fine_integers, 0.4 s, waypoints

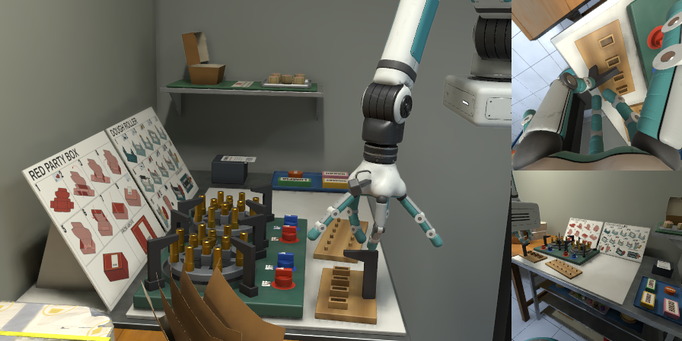R 377 389 142, 5 1 -100, 14 -99 0, 20, tips 0 -18 146, 113 -37 129, 11 15 146, -11 15 146, -113 -37 129. Base. Camera 497 1464 525, 9 -97 -24, -100 -9 2
37745,38918,14212,-31281,-2135,-820,2025,0,-1805,14649,11251,-3670,12911,1079,1472,14618,-1078,1451,14637,-11255,-3669,12907,0,0,0

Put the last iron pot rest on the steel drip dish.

37871,38698,12244,-31292,-2009,-802,2043,0,-1744,14645,11217,-3645,12943,1094,1476,14616,-1051,1409,14634,-11222,-3644,12940,-1,13,3
